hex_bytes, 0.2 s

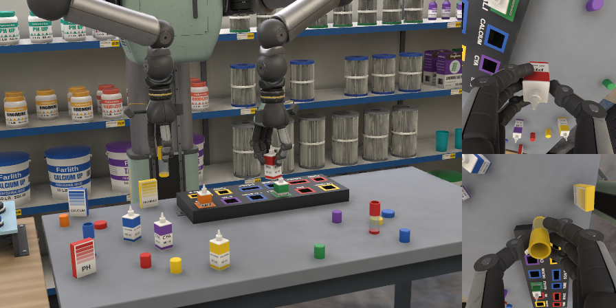R -190 430 1674, 0 100 -1, -31 1 95, 21, tips 0 -19 145, 23 14 146, 0 20 147, -23 14 146. L 95 435 1616, 0 100 -1, 65 -1 -76, 27, tips 0 20 144, 23 -16 145, 0 -24 147, -23 -13 145. Base. Camera 608, -1 25 97, 100 3 0

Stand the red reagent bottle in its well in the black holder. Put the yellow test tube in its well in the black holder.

54F8AE7F5800800800F3B800800800800800800800823802800800800AA173780180A80098CE8380080C7FA8007DE80E8007C780D800800800800800800
